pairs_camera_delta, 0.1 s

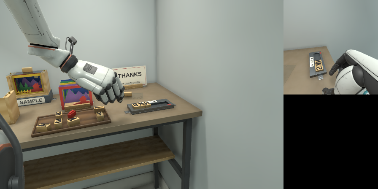R -119 14 760, 19 67 72, 96 5 -29, 27, tips 21 33 177, 21 101 178, 9 62 105, -14 57 94, -31 56 84. Camera 1125, -4 -95 -31

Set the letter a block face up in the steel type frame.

position x=-33 y=+6 z=-16 rotation rx=-1.5 ry=-12.4 rz=-3.8 grip=-1 thumb thumb_x=+0 thumb_y=+0 thumb_z=+0 index index_x=+0 index_y=-1 index_z=+0 middle middle_x=+0 middle_y=+0 middle_z=+0 ring ring_x=+0 ring_y=+0 ring_z=+0 little little_x=+0 little_y=-1 little_z=+1
